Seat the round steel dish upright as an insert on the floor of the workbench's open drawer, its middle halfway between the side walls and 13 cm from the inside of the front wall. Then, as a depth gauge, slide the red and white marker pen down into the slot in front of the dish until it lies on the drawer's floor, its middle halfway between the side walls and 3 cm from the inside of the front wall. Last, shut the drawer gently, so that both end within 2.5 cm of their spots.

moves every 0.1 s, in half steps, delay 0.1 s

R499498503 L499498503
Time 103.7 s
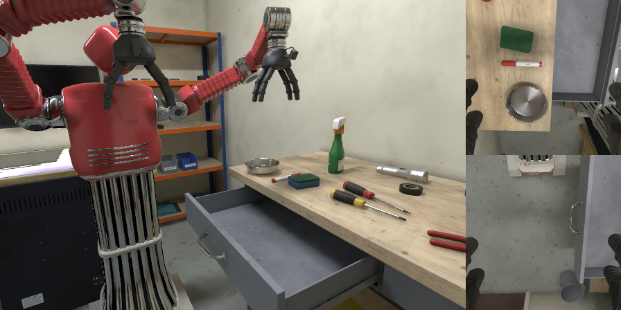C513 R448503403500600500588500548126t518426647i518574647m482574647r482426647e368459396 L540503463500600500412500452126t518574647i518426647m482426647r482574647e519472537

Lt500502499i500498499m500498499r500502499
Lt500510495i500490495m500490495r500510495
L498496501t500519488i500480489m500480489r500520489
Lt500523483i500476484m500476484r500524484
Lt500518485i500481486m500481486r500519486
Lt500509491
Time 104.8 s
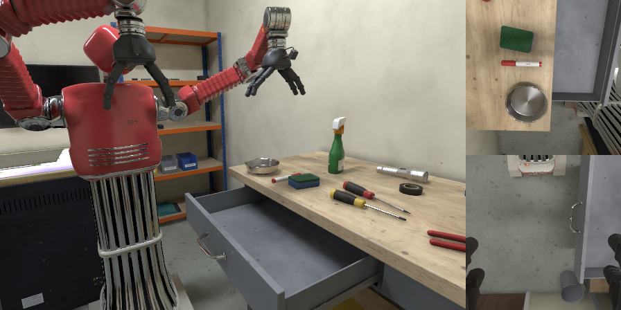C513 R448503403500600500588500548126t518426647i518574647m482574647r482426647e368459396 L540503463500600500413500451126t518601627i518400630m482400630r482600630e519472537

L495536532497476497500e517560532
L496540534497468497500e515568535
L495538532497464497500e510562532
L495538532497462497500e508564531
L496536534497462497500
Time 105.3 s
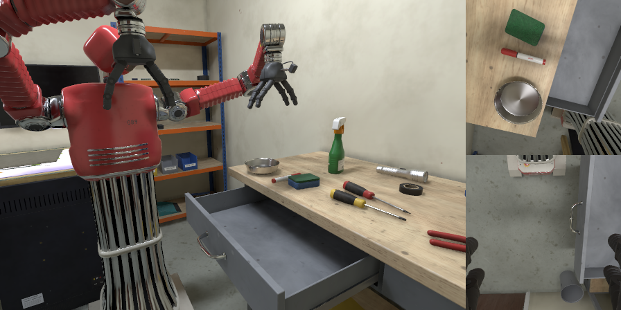C513 R448503403500600500588500548126t518426647i518574647m482574647r482426647e368459396 L539514471503600497431500428126t518601627i518400630m482400630r482600630e522490546

L496538534496462495500
R498496501 L495538532496464495500
L494538530496464495500
L495538532499462496500
L495538532499462496500
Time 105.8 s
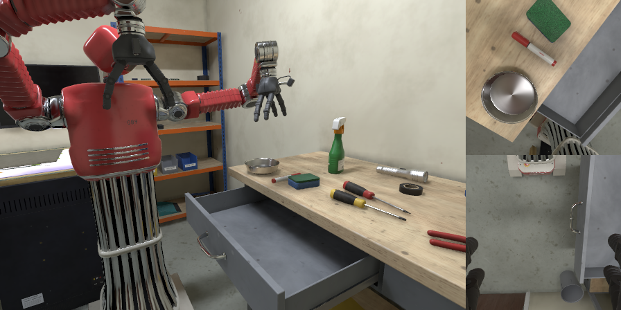C513 R448503403500600500588500548126t518426647i518574647m482574647r482426647e368459396 L538525480509600496460500408126t518601627i518400630m482400630r482600630e521503555

L492538531498464494500
L492538531500462494500
L495538532500462496500
L495538532500462496500
L492538531500464494500e485526527
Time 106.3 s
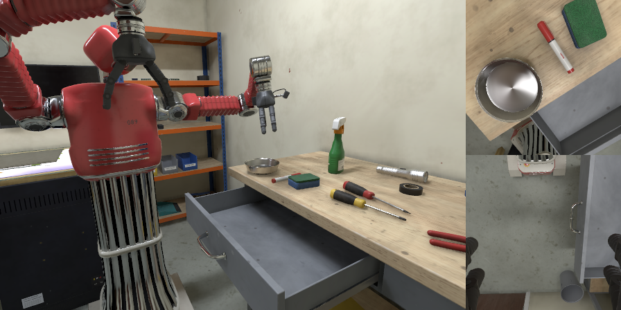C513 R448503403500600500588500548126t518426647i518574647m482574647r482426647e368459396 L537536488515599499495500400126t518601627i518400630m482400630r482600630e518513561

L492538531500464494500
L492538531500462496500
L494536528500462496500
L494538528502464495500e484508525
L492538531502464495500e482498526
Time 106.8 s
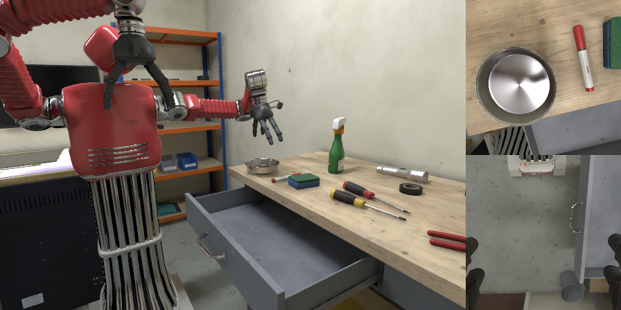C513 R448503403500600500588500548126t518426647i518574647m482574647r482426647e368459396 L536547496519598506529500404126t518601627i518400630m482400630r482600630e514518568

L491542533502466495500e479498534
L489546534500474496500e474500538
L488546537502484499500e472500534
L488536530e473496536
L493524520e480494527
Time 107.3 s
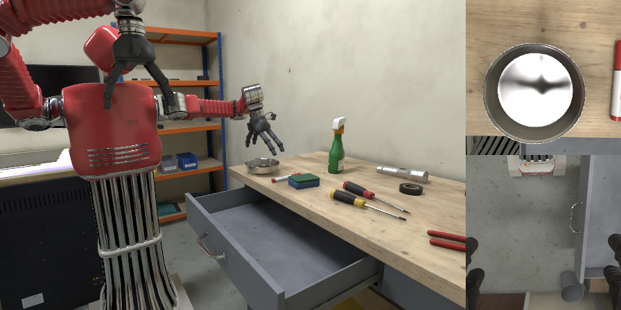C513 R448503403500600500588500548126t518426647i518574647m482574647r482426647e368459396 L533559504520597511548500412126t518601627i518400630m482400630r482600630e507518577

L495510510500500500500
hold
L500498500
Li500501500m500501500r500499500
L500510500t500496503i500505503m500505503r500495503
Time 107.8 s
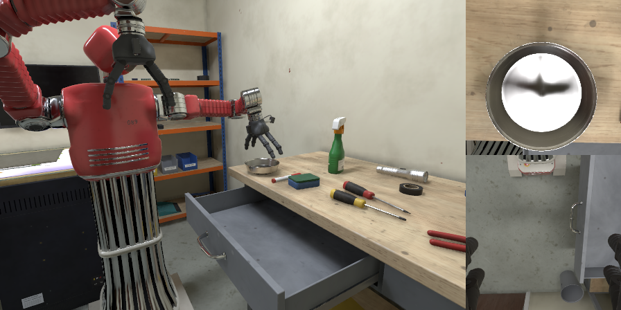C513 R448503403500600500588500548126t518426647i518574647m482574647r482426647e368459396 L533561506520597511548500412126t518601627i518401630m482401630r482599630e506517578

L498528501t500492506i500508504m500508504r500492504
L499542503t500490509i500509506m500509506r500491506
L499546503t500489509i500510507m500510507r500490507
L498540501t500489508i500511508m500511508r500489508
L498530501t500489508i500512508m500512508r500488508
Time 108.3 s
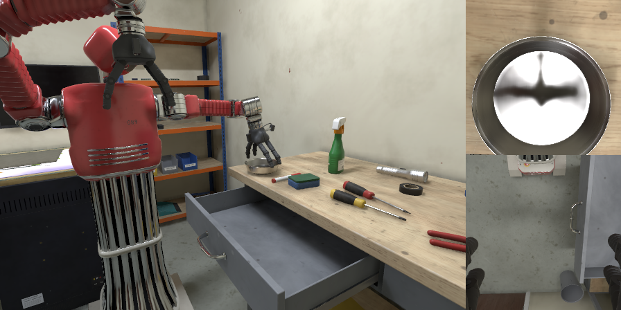C513 R448503403500600500588500548126t518426647i518574647m482574647r482426647e368459396 L533570506519597511548500412126t518589637i518412638m482412638r482588638e505517579

L500518500t500489507i500512507m500512507r500488507
Lt500490506i500506503m500501500r500494503
L500500500t500501499i500505502m500506502r500494502
Lt500494501i500518506m500519507r500481507
Lt500486504i500532509m500533510r500470509
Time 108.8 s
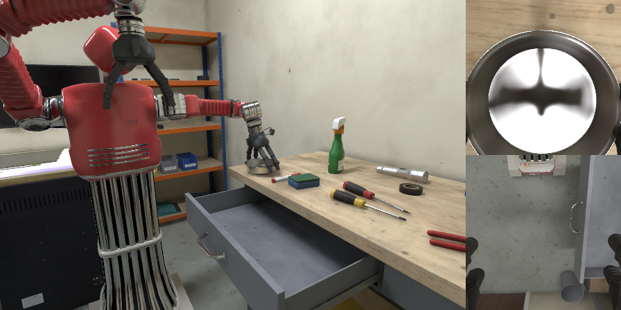C513 R448503403500600500588500548126t518426647i518574647m482574647r482426647e368459396 L533573506520597511548500412126t518579644i518419643m482418642r482580643e505516580

Lt500481505i500536508m500536509r500464509
Li500534508m500533508
Lm500531508
Li500532508
hold
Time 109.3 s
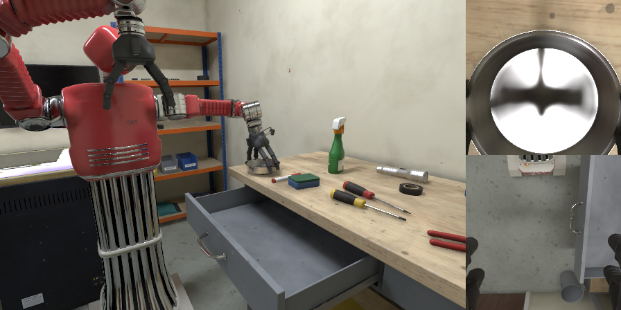C513 R448503403500600500588500548126t518426647i518574647m482574647r482426647e368459396 L533573505519597511548501412126t519578643i518423644m482423644r482579643e505516579

hold
L500484500e499508498
L499462496
L495438476
L490426450499500498500
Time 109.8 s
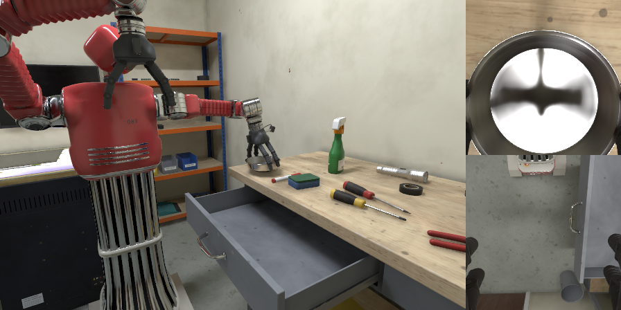C513 R448503403500600500588500548126t518426647i518574647m482574647r482426647e368459396 L533569505519597511548500412126t519577643i518423644m482423644r482579643e505517579

L488432423
L487452409
L485468403t499481506m500530508r500464509
L482478398
L482486398
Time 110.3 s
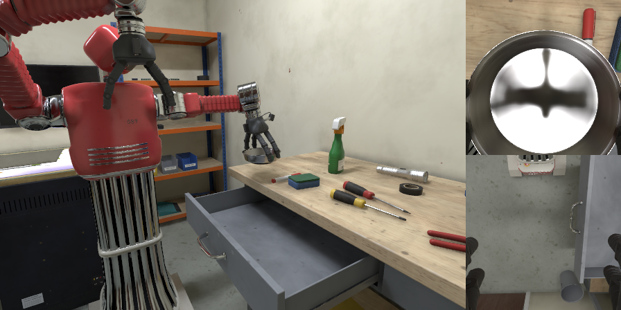C513 R448503403500600500588500548126t518426647i518574647m482574647r482426647e368459396 L529556482520597511548500412126t519578644i518423644m482423644r482579643e519509560

L482490398
L482498398
L482504396e518474395
L483512399e510476398
L483520399
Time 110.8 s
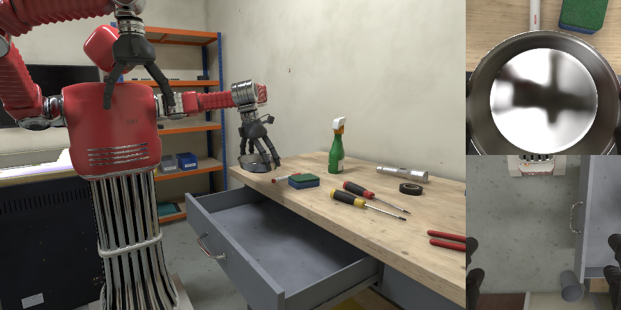C513 R448503403500600500588500548126t518426647i518574647m482574647r482426647e368459396 L524557451520597511548500412126t519577644i518423644m482423644r482579643e528500525

L483534406m500529508
L486550418497500499500
L488568436
L494584455
L496596474e496530467
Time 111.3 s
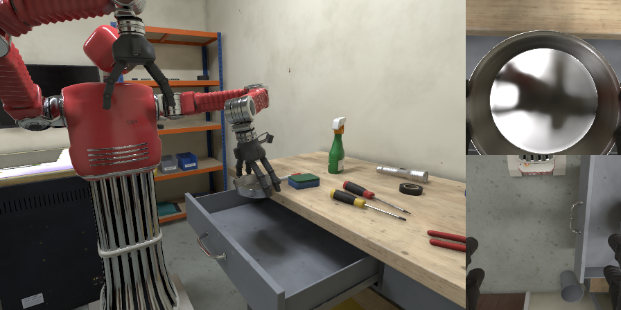C513 R448503403500600500588500548126t518426647i518574647m482574647r482426647e368459396 L521571432520597511548500412126t519577644i518423644m482423644r482579643e527502506

L498598490
L498600501
L500598506
L505588507
L507572506
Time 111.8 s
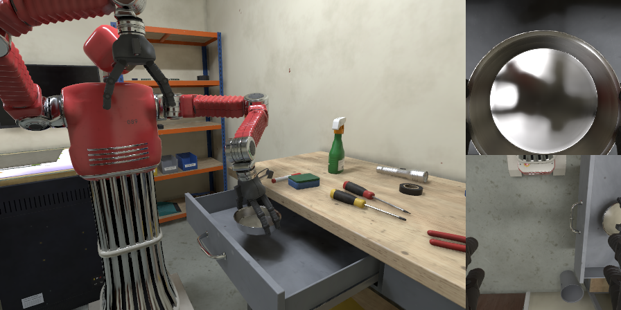C513 R448503403500600500588500548126t518426647i518574647m482574647r482426647e368459396 L521598429520597511548500412126t519577644i518423644m482423644r482579643e526512499

L507554506i501532508
L505536507
L501518504
L501506502
hold
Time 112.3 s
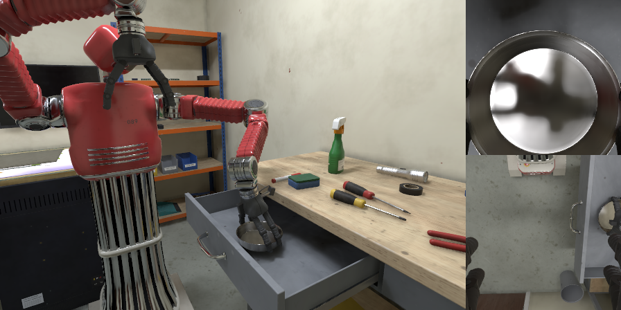C513 R448503403500600500588500548126t518426647i518574647m482574647r482426647e368459396 L522610430520597510548499412126t519577644i518423644m482423644r482579643e525519497

Lt499480506m501528508r501463509
hold
hold
hold
L499490503
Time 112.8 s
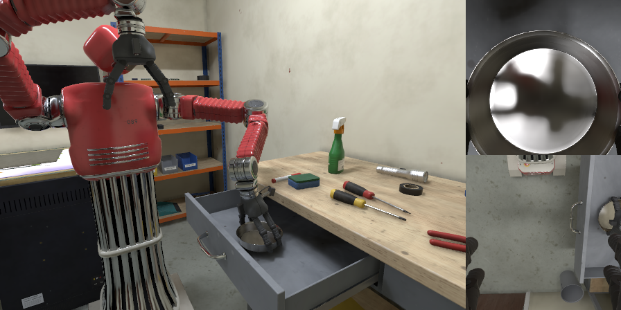C513 R448503403500600500588500548126t518426647i518574647m482574647r482426647e368459396 L523611430521597510548499412126t518577644i518422644m482422644r482578643e525519497

hold
hold
hold
L498496501
L498500501
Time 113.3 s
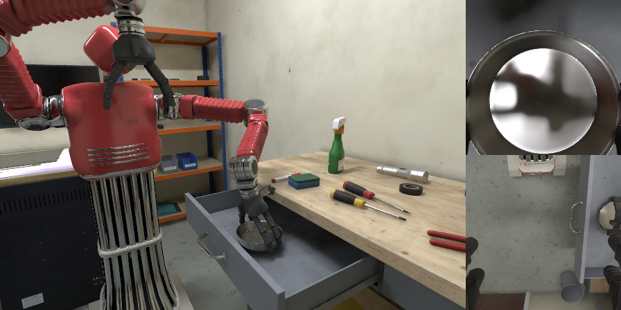C513 R448503403500600500588500548126t518426647i518574647m482574647r482426647e368459396 L523610430521597510548499412126t518577644i518422644m482422644r482578643e525518498

L498504501
L498506501
L498506501
L499496503
L499494503
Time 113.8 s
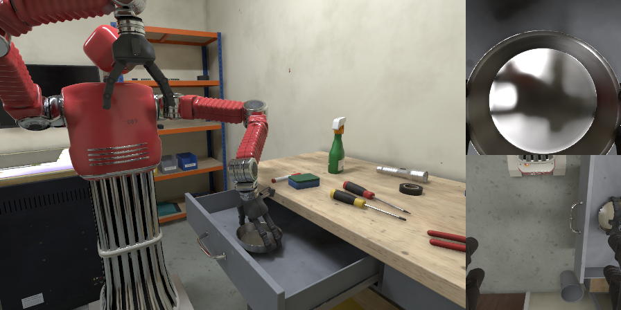C513 R448503403500600500588500548126t518426647i518574647m482574647r482426647e368459396 L522611430520597511548500412126t518577644i518422644m482422644r482578643e525519497

hold
hold
hold
hold
Lt499484505i501525507m501523507r501471508
